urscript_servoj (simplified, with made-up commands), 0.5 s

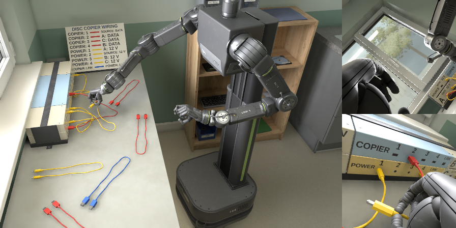R joints 53 30 -72 73 13 -74 112, 647 -233 861, 29 7 -95, 57 -81 12, 0, tips 14 31 90, 16 43 91, 5 37 53, -8 35 48, -18 35 43. L joints -44 7 -5 128 -54 23 42, 337 106 933, 82 -27 -50, -37 40 -84, 13, tips 14 -22 91, 14 -57 91, 5 -37 62, -9 -34 56, -18 -33 50. Torso joints 785. Base. Camera 775 1074 1783, -31 -72 -62, -92 39 1
right: servoj([0.9268, 0.5279, -1.2629, 1.2821, 0.2247, -1.2847, 1.9603])
right: rq_move(255)
right: set_thumb([0.014, 0.031, 0.090])
right: set_index([0.016, 0.043, 0.091])
right: set_middle([0.005, 0.037, 0.053])
right: set_ring([-0.008, 0.035, 0.048])
right: set_little([-0.018, 0.035, 0.043])
left: servoj([-0.7749, 0.1300, -0.0956, 2.2338, -0.9367, 0.3955, 0.7276])
left: rq_move(215)
left: set_thumb([0.014, -0.022, 0.091])
left: set_index([0.014, -0.057, 0.091])
left: set_middle([0.005, -0.037, 0.062])
left: set_ring([-0.009, -0.034, 0.056])
left: set_little([-0.018, -0.033, 0.050])
set_torso([0.785])
set_base([0.000, 0.000, 0.0000])

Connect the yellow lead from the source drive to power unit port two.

right: servoj([0.9507, 0.5119, -1.2166, 1.0822, 0.2156, -1.2855, 2.0101])
right: set_thumb([0.017, 0.048, 0.080])
right: set_index([0.019, 0.027, 0.079])
right: set_ring([-0.008, 0.034, 0.048])
left: servoj([-0.7753, 0.1289, -0.0949, 2.2330, -0.9362, 0.3972, 0.7265])
left: rq_move(213)
left: set_thumb([0.014, -0.021, 0.090])
set_base([0.000, 0.000, 0.0003])
